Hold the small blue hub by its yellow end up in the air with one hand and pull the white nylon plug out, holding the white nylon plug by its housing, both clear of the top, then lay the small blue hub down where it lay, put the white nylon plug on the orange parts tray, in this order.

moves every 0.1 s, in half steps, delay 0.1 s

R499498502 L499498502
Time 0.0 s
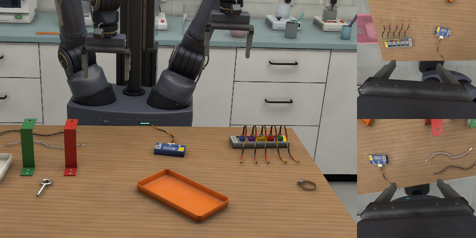C524 R451634627500600500400500502110e408567693 L539615635500600500400500502110e540566713

R502502501500496500500
R511506499500492500495
R523512494500484500500
R536518490502474501490
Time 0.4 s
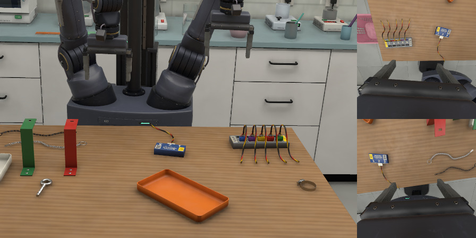C524 R452635627500600500400500498110e409567692 L539615635500600500400500502110e540566713

R546524487501468502500
R551526484501464502488
R553526485502464501500
R551526484502464501495
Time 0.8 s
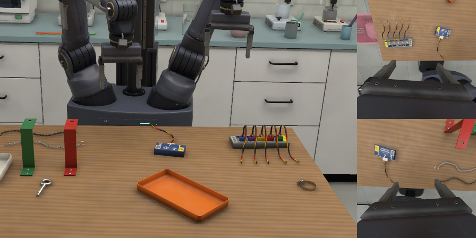C524 R464641623498600502404499470096e418571683 L539615635500600500400500502110e540566713

R551526484500464500500
R550526486500464500496
R552528487502462501500
R551526484502462501495
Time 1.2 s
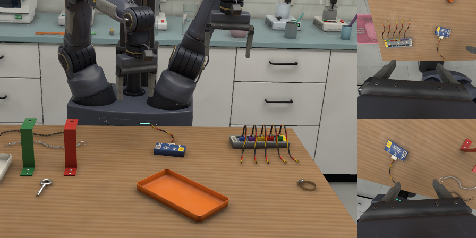C524 R474646620497600502414498448087e423575678 L539615635500600500400500502110e540566713

R551526484502464501500
R551526484500464500496
R553528485500462500500
R551526484502464501495 L497498503
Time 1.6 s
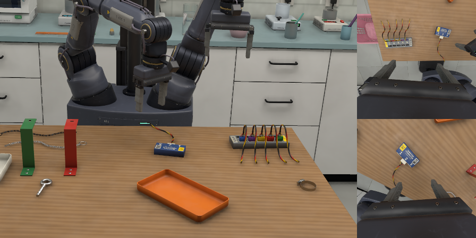C524 R485652616495600503432499427078e432583671 L539615635500600500400500502110e540566713

R553528485501464502500
R553528485500462500497
R551528484500462500500
R551532484502462501500
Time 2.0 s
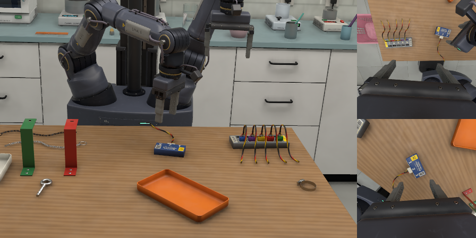C524 R497659613493600502455499411070e443592666 L539615635500600500400500502110e540566713

R550538486502464501500
R548546485499466502500
R540544487500472500500
R525534493500482500497
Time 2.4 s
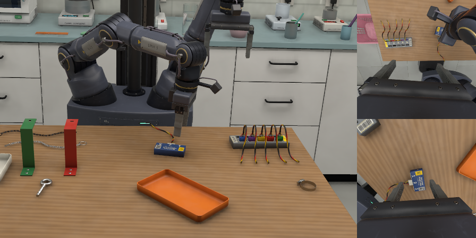C524 R509669609492600502481500402070e456610662 L539615635500600500400500502110e540566713

R511518497500490500497
R504506499500496500497
R499500502498500499497
hold
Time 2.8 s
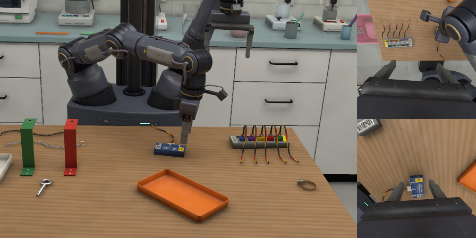C524 R511671609491600502485501401067e459613662 L539615635500600500400500502110e540566713

hold
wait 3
R497498503
R497496503
hold
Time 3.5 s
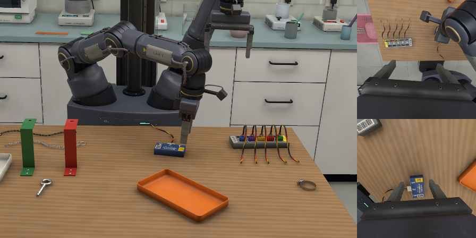C524 R510671609491600501485500401067e458612662 L539615635500600500400500502110e540566713

hold
R497500503
R495508503
R495516503
R493530504
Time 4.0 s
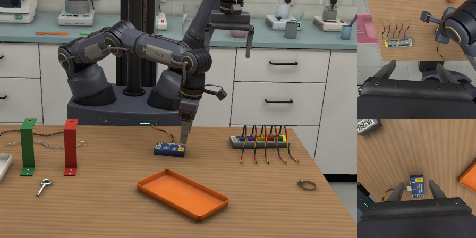C524 R510672609491600501485500401067e458612662 L539615635500600500400500502110e540566713

R493540504500498500500
R493542504
R495536503
R495526503
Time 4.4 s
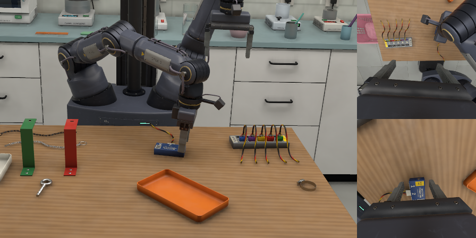C524 R509680609491600501486500401067e456612661 L539615635500600500400500502110e540566713

R497514503
R498506501
hold
hold
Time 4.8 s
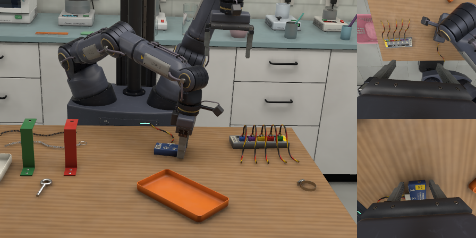C524 R509684609491600501486500401067e456612660 L539615635500600500400500502110e540566713

R499498504500500500460
R499498504500500500460
R499498504500500500460
R498498501501500498460
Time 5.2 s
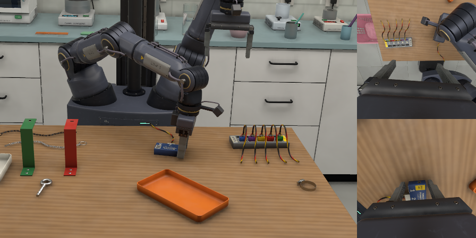C524 R509684609491600501486500401053e456612660 L539615635500600500400500502110e540566713

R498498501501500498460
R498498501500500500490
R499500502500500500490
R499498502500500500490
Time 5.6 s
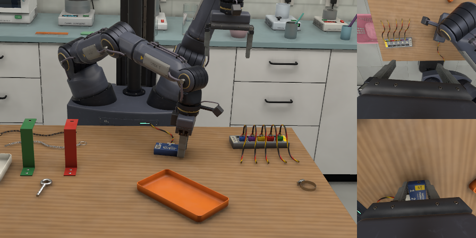C524 R509684609491600502486500401046e456613660 L539615635500600500400500502110e540566713

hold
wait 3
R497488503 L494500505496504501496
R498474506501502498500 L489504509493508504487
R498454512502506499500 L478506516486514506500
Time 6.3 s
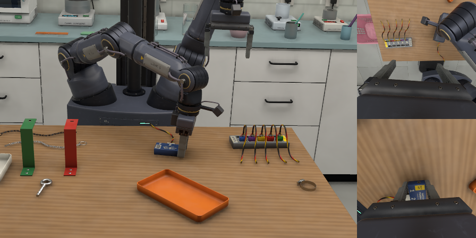C524 R509683609491600502486500401046e456612660 L539615635500600499400500503110e541566714

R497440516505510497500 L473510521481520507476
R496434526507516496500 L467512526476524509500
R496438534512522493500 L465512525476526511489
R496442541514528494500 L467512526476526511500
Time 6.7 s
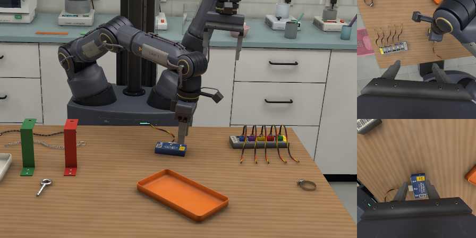C524 R509672612494600506479504402047e454607662 L534618639494599487402496517086e541566725

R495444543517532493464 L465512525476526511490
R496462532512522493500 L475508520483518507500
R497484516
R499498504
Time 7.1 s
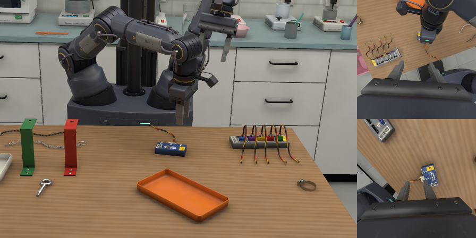C524 R508661620501599517460516410031e449601663 L528621644483595472407494535065e541568738

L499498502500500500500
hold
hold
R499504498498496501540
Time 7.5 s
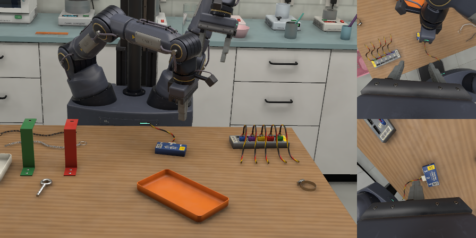C524 R508661620501599517460516410000e449601663 L528621643483595472407494535065e541568738

R501512490495490503540
R504524480491484503540
R504534472488478507540
R505536468485474508540
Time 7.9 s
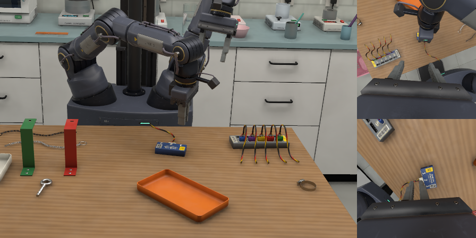C524 R509665617498599512468511406028e453605662 L528621644483595472407494535065e541568738

R505536468486474506533
R503526476488480505500
R502516486493488504500
R502506494496494501500
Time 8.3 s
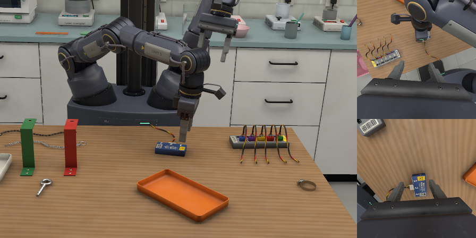C524 R510672611492600502484501401068e457610662 L528621643483595472407494535065e541568738

hold
R498498501
hold
hold
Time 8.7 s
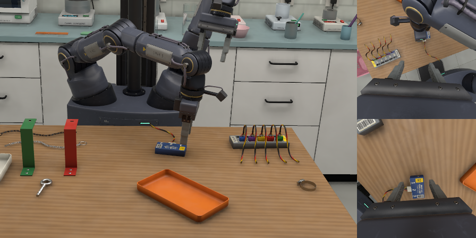C524 R511673610492600501485500401068e457610662 L528621644483595472407493535065e541568738

R497506503
R497514503
R495526503
R495534503
R495536503
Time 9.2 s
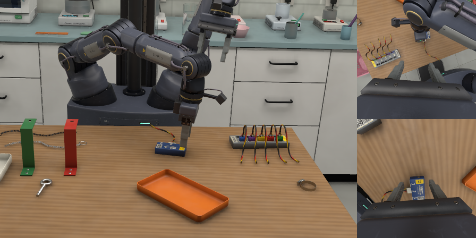C524 R510677611492600501486500401068e457611662 L528621644483595472407493535065e541568738

R495532503
R496524501
R496514501
R498506501
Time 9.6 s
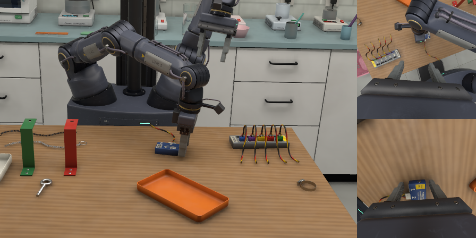C524 R510683611492600501485500401068e456612661 L528621643483595472407493535065e541568738

hold
hold
R497498503500500500460
R497498503500500500460
R499498502500500500460
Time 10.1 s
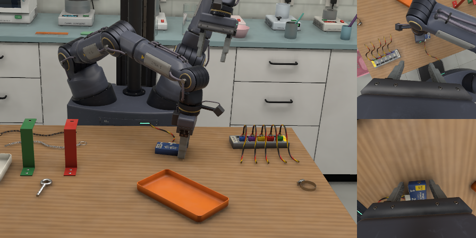C524 R509684611492600501485500401066e456612661 L528621644483595472407493535065e541568738

R499498502500500500460
R499498502500500500460
R498498501500500500490
R498498501500500500490
R498498501500500500490
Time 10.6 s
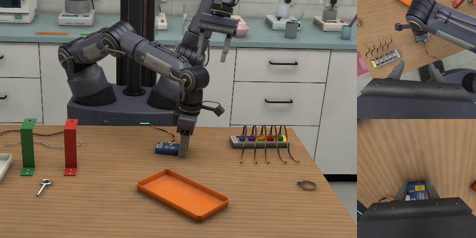C524 R510684610491600501485500401046e456612661 L528621644483595472407493535065e541568738

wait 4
R499486504 L496500505498502501497
R498472506500502500500 L496502507495506503493
R501452511502506499500 L492504512491512503500
R501440517505512497500 L490506518486518506486
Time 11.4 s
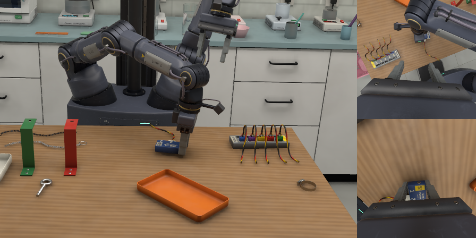C524 R510680611491600502484500401046e456610662 L527621644481594471408493538061e541568741

R504434528508518494500 L489506522481522507500
R506436535512524493500 L489506524481522509493
R507442540515528492500 L487508523481524509500
R508446542515532492500 L487508523481524509493
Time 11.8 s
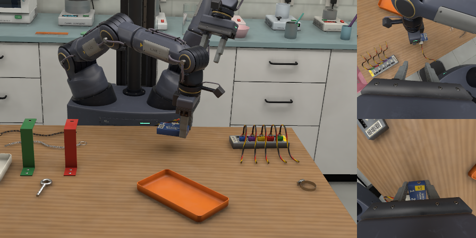C524 R511669616495600508473507404046e455606663 L526623648472589464414494551044e542570748

R508448544515532492500 L486508525481524509500
R508444544517532493500 L487510523481524509496
R508446544517532493500 L483516516485520508500
R508446542515532492500 L479522506488516507500
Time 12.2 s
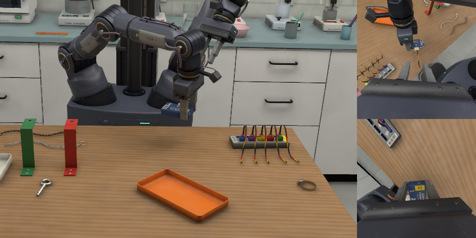C524 R513656626505598521449521416046e449598665 L523625653458580457427498568033e545575757

R507448540515530492500 L478528497493510504500
R507452538513528491500 L478532491496504501500
R506466527510520495500 L482526490
R503476518507512496500 L487516494
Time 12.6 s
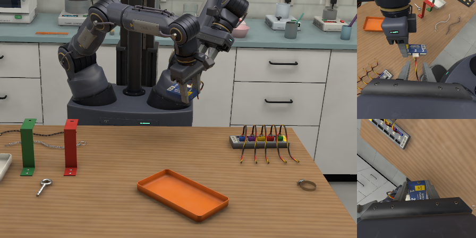C524 R515647633515595528435531430046e445593667 L519631652454577456431500572033e546575755

R501488511 L492508498
hold
R497498503500500500500
hold
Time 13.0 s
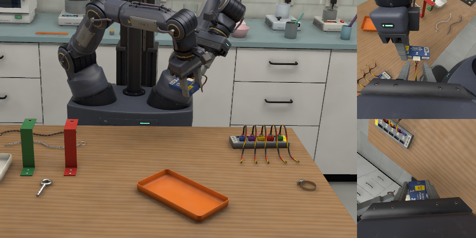C524 R515644635518594530432534435046e444591667 L517634650454577456431500572033e546575754

hold
hold
L497496503
hold
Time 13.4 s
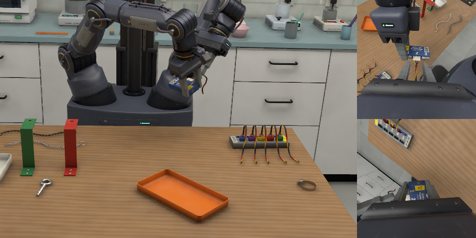C524 R515644635518594530432534435046e444591667 L517634650454577456431500572033e546575754

hold
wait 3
L494502500
L490508497
L488516492
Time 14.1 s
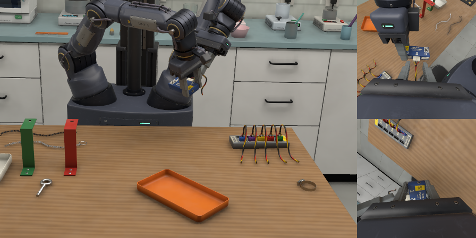C524 R515644635518594530432534435046e444591667 L517634650454577456431500572033e546574753

L485522489
L485524489498498499500
L486520492
L489512495
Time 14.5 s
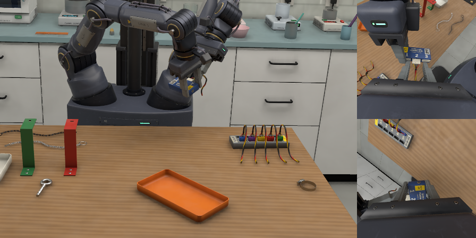C524 R515644635518594530432534435046e444591667 L514639648454577455430501572033e546573749

L493508496
hold
L498500501
hold
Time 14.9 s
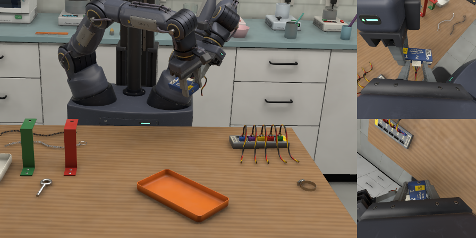C524 R515644635518594530432534435046e444591668 L513640647454577455430501572033e546572748

L498498501500500500467
hold
hold
hold
L497498503
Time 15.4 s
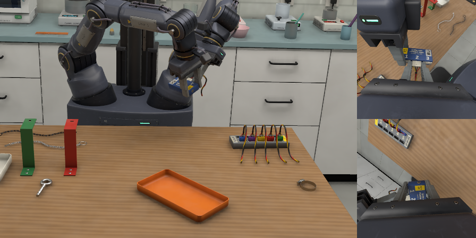C524 R515644635518594530432534435046e444591667 L513640646454577455430501571022e546572748

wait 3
L501498504
L502496507
L507494512
L512490516
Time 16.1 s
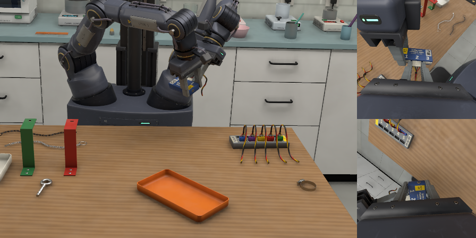C524 R516644636519593530432535435046e444591668 L514640647454576455430501572022e546573749

R495500496 L517488520
L520488523
L525486528
L528484532
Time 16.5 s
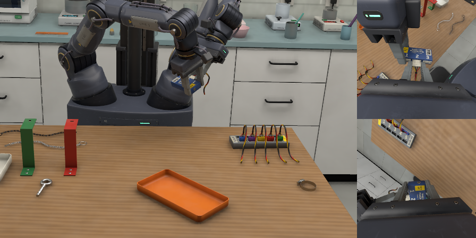C524 R516643637519593531431535436046e444591668 L516639650454576454430501571022e546574752

L520484523
L512492514
hold
hold
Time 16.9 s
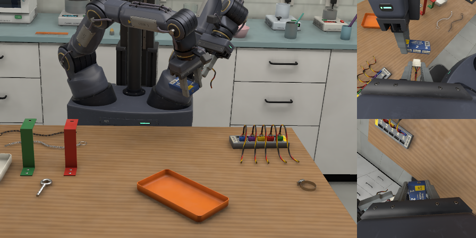C524 R515644635518594530432534435046e444592667 L520636654454576455430501572022e546576757

hold
hold
hold
hold
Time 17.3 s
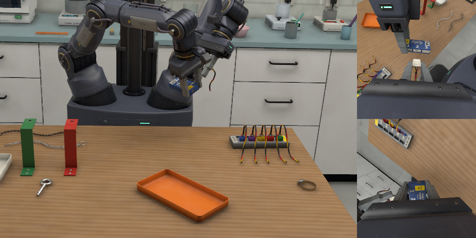C524 R515644635518594530432534435046e444592667 L520636654454577455430501572022e546576757

hold
hold
hold
R497506497498496501500
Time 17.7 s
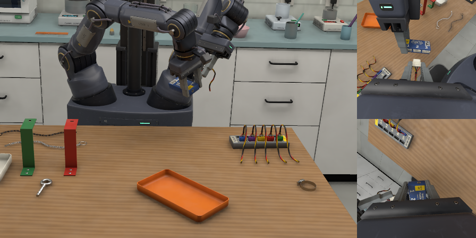C524 R515644635518594530432534435046e444592667 L520636654454577455430501572022e546576757

R495514490495490503500
R490528478493482504500
R487538469488476505500
R486548462485472508500
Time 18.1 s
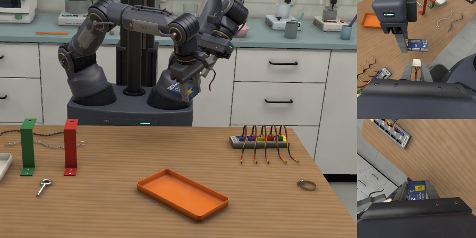C524 R514650631512596527440529425046e447595666 L520637654454577455430501572022e546576757

R488550459485470508500
R488552459485468508500 L499498504
R486550458483468507500
R488550459483466509500
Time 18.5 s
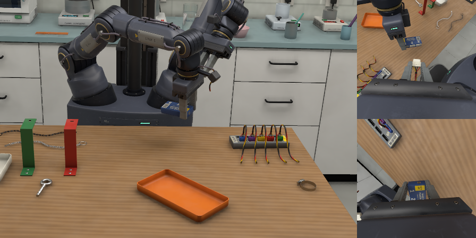C524 R512659622503598519455518413046e451601664 L521636654454577455430501572022e546576758

R488548459484468510500
R489550461485470508500
R488550465486472506500
R492554472488478505500
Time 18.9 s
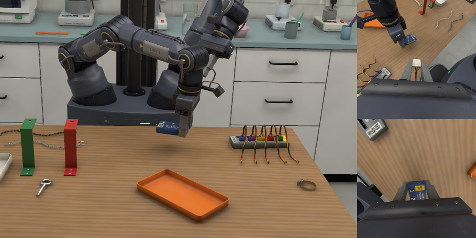C524 R510672612493600506479504402046e456609662 L521636654454577455430501572022e546576758

R493554481493486504500
R495544490495492503500
R497534497
R498522499
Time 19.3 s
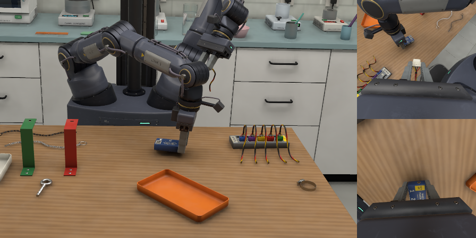C524 R509681609491600501486500401046e457612661 L521636654454577455430501572022e546576758

R498510501500500500516
R499502502
hold
hold
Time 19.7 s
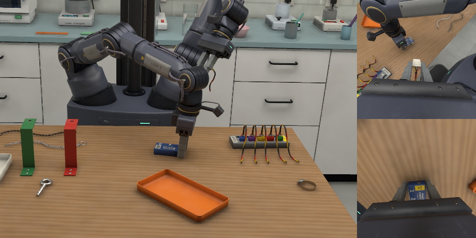C524 R509684609491600501486500401062e457613660 L521636654454577455430501572022e546576758

hold
hold
R499488502 L498498501
R499474502 L499498498
R494456505 L496500484500494500500
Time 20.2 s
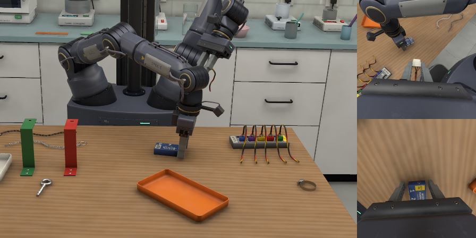C524 R509682609491600501486500401062e457612661 L520636654454577455430501572022e546576757

R484444505 L497502468500488500500
R461442511 L496502444500480500500
R438448519 L496504424502472501500
R420456524 L494506410502468499500
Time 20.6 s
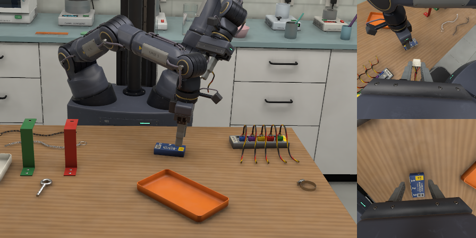C524 R504672611491600501486500401062e449601663 L520637644459577451423500563022e544571747

R410460527 L495506400502464499500
R403464529 L494506396501460498500
R403464529 L495506394500460500500
R403462529 L495506394500462500500
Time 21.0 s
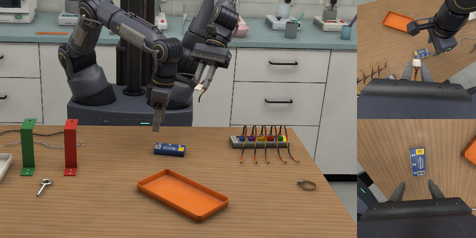C524 R487665615491600501486500401062e436589666 L520639626472578445410499544022e542567732

R405462530 L495508394502462499500
R410466527 L494506396502460499500
R420470524 L496506396500460500500
R440478517 L495506398500462500500
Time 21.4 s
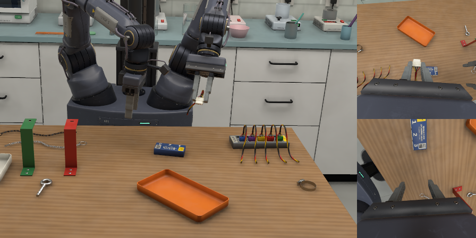C524 R465657621491600501486500401062e417576676 L519641600490580440401498514022e537566705

R460484513 L495506398501462498500
R481492507 L498506397501462498500
L498506397501462498500
R499498502 L498506397502460499500
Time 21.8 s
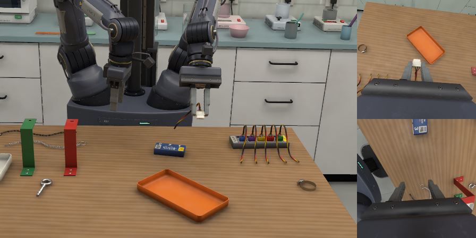C524 R458654623491600501486500401062e413574678 L519643581505580441401498490022e529569689

L495504398502460499500
L495506400501462498500
L496510405501464498500
L500522416500470500500
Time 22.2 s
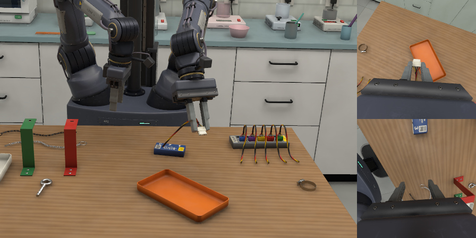C524 R458654623491600501486500401062e413574678 L518645556523582447409500459022e513586662

L502536432500478500500
L507554450498486499500
L508566467498492499500
L511564478
